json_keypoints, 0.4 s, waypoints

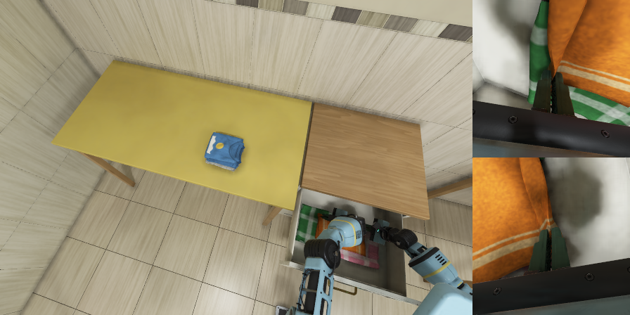R 641 -83 613, 26 46 -85, 96 -5 26, 4. L 635 109 613, 25 38 -89, -97 5 -25, 4. Base. Camera 308 508 1787, 41 13 -90, 29 -96 -1
{"right": {"points": [610.6, -138.1, 715.3, 629.7, -82.5, 610.0, 652.8, -83.7, 616.2]}, "left": {"points": [605.7, 63.3, 720.2, 623.6, 109.7, 610.3, 646.5, 108.6, 616.2]}, "base": [0.0, 0.0, 0.000]}

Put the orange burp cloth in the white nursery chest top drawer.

{"right": {"points": [614.1, -138.3, 717.2, 627.3, -82.3, 608.7, 676.7, -85.8, 625.5]}, "left": {"points": [608.9, 62.3, 721.8, 621.3, 109.8, 609.3, 670.3, 106.5, 625.2]}, "base": [0.0, 0.2, 0.000]}
